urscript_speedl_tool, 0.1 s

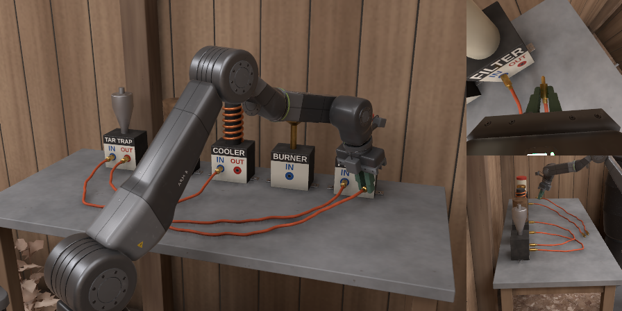R 332 520 1248, 28 92 27, 70 0 -72, 14. Base. Camera 589, 0 33 94, 100 1 0

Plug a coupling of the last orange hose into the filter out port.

speedl(in_tool([0.029, -0.054, 0.052, 0.31, -0.04, -0.69]), a=5)
rq_move(255)
set_base([0.000, 0.000, 0.00])
